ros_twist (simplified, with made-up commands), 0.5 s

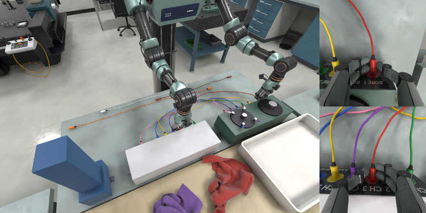R 591 -202 909, 0 1 -100, -9 100 1, 13, tips 0 -16 145, 12 14 146, -12 14 146. L 595 352 909, 0 0 -100, 4 100 0, 14, tips 0 17 145, 12 -15 147, -12 -14 146. Base. Camera 932 -444 1571, -61 23 -76, 38 92 -3

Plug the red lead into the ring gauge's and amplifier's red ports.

right_twist: {linear: {x: 0.000, y: 0.000, z: 0.000}, angular: {x: 0.00, y: 0.00, z: 0.00}}
right_gripper: {position: 0.028}
right_thumb: {thumb_x: 0.000, thumb_y: -0.012, thumb_z: 0.000}
right_index: {index_x: 0.000, index_y: 0.011, index_z: 0.002}
right_middle: {middle_x: 0.000, middle_y: 0.012, middle_z: 0.002}
left_twist: {linear: {x: 0.000, y: 0.000, z: 0.000}, angular: {x: 0.00, y: 0.00, z: 0.00}}
left_gripper: {position: 0.020}
left_thumb: {thumb_x: 0.000, thumb_y: 0.003, thumb_z: 0.002}
left_index: {index_x: 0.000, index_y: -0.003, index_z: 0.000}
left_middle: {middle_x: 0.000, middle_y: -0.007, middle_z: 0.000}
cmd_vel: {linear: {x: 0.000, y: 0.000}, angular: {z: 0.000}}
